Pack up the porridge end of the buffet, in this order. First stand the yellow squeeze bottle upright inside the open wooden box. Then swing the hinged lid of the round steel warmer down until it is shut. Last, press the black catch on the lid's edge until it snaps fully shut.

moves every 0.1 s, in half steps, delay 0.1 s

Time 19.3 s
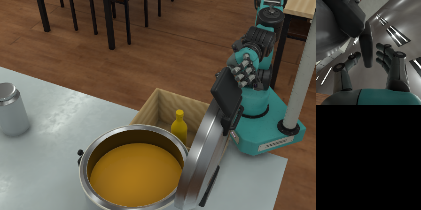C543 R540654431450488414574444464035t500475622i519523623m500524623r481524623

Rt500505500i500495500m500495500r500495500
Rt500509500i500492500m500492500r500491500
Rt500510500i500490500m500490500
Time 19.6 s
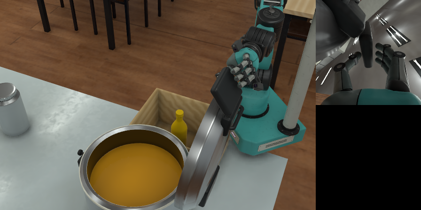C543 R540654431450488414574444464029t500478622i519521623m500521623r481521623

Rt500505500i500495500m500495500
Rt500499500i500495500m500495500r500495500
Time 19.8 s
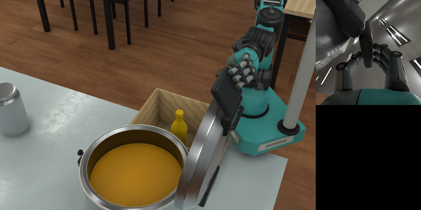C543 R540654431450488414574444464019t500482622i519516623m500516623r481516623

Rt500504498i500499499m500499499r500498499
Rt500509497i500497499m500497499r500497499
Rt500513495i500496498m500496498r500496498
Rr500495498
R498498501t500512496i500495498m500495498r500494498
R489498505499500498500
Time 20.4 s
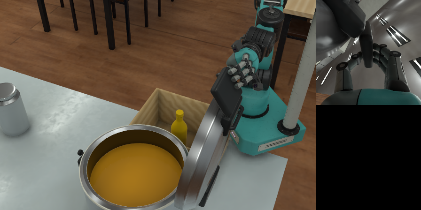C543 R540654431450488414574444464017t500483621i519515623m500515623r481515623

R476496511496500495500
R460494520495500489500
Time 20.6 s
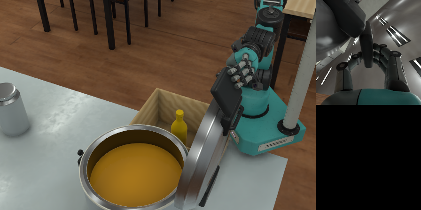C543 R539654431450489414574443464017t500483621i519515623m500515623r481515623

R447492526494500485500
R427492536490502480500
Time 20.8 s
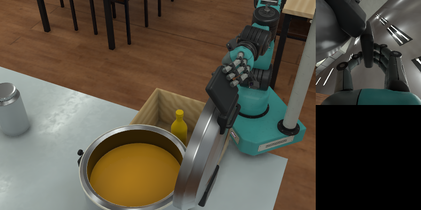C543 R536653433450489414572440466017t500484621i519515623m500515623r481515623

R410496543487502477500
R399502548486500475500
